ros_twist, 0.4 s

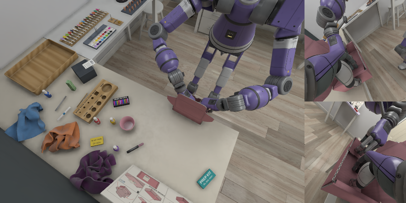R 471 -43 798, 18 2 -98, 12 99 4, 26, tips 15 26 124, 24 67 125, 7 68 125, -10 40 66. L 445 64 829, -1 2 -100, 0 100 2, 35, tips 15 -23 124, 23 -72 125, 7 -74 124, -10 -41 62. Base. Camera 958 24 1700, -41 -26 -88, -51 86 -2

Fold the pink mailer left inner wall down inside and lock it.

right_twist: {linear: {x: 0.000, y: 0.000, z: 0.000}, angular: {x: 0.00, y: 0.00, z: 0.00}}
right_gripper: {position: 0.037}
right_thumb: {thumb_x: 0.000, thumb_y: 0.000, thumb_z: 0.000}
right_index: {index_x: 0.000, index_y: 0.000, index_z: 0.000}
right_middle: {middle_x: 0.000, middle_y: 0.000, middle_z: 0.000}
right_ring: {ring_x: 0.000, ring_y: 0.000, ring_z: 0.000}
left_twist: {linear: {x: 0.001, y: 0.007, z: -0.029}, angular: {x: 0.64, y: 0.00, z: 0.00}}
left_gripper: {position: 0.015}
left_thumb: {thumb_x: 0.002, thumb_y: -0.016, thumb_z: -0.002}
left_index: {index_x: -0.001, index_y: 0.011, index_z: 0.000}
left_middle: {middle_x: 0.000, middle_y: 0.009, middle_z: 0.000}
left_ring: {ring_x: 0.000, ring_y: 0.000, ring_z: 0.003}
cmd_vel: {linear: {x: 0.000, y: 0.000}, angular: {z: 0.000}}
